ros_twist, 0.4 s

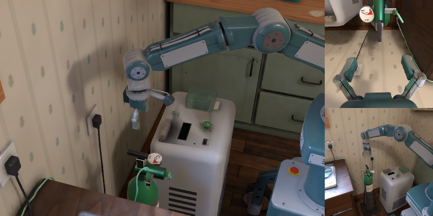R 604 331 909, 0 -1 -100, -12 99 -1, 70. Base. Camera 170 1239 1817, 28 -70 -65, -93 -37 0

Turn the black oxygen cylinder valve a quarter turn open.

finished: true
